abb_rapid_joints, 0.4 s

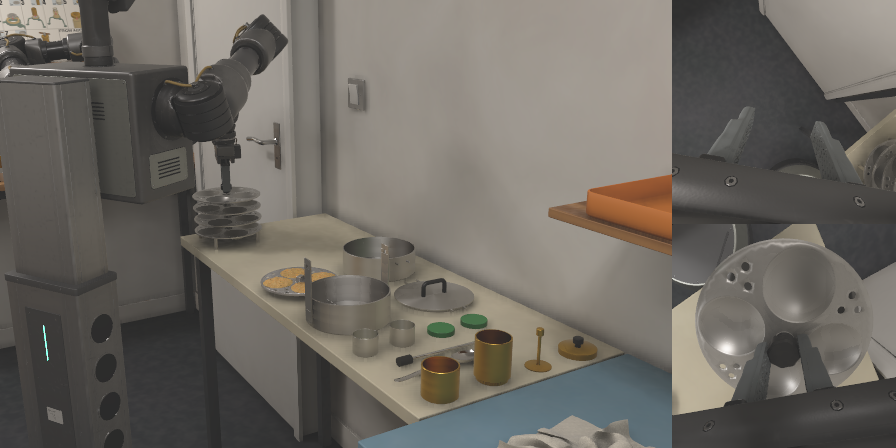R joints 112 -9 -125 88 -52 23 -123, 506 24 958, 0 0 -100, 76 66 0, 29. L joints 111 58 -97 117 -85 -8 -24, 539 394 1078, 42 6 -91, 14 -99 0, 60. Torso joints 752. Base. Camera -1203 -1270 1455, 84 47 -28, 48 -88 -1
T_ROB_R: MoveAbsJ [111.8,-9.4,-124.8,87.8,-52.4,22.7,-122.8], vmax, fine, tool0;
T_ROB_R: g_MoveTo 29.2;
T_ROB_L: MoveAbsJ [110.8,58.1,-97.0,116.8,-84.5,-8.2,-23.9], vmax, fine, tool0;
T_ROB_L: g_MoveTo 59.9;
Set_torso [751.7];
Set_base [0.0,0.0,0.0];

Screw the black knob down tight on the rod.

T_ROB_R: MoveAbsJ [111.0,-9.1,-123.6,87.3,-53.9,22.4,-116.7], vmax, fine, tool0;
T_ROB_R: g_MoveTo 19.1;
T_ROB_L: MoveAbsJ [110.8,58.0,-97.0,116.7,-84.5,-8.2,-24.0], vmax, fine, tool0;
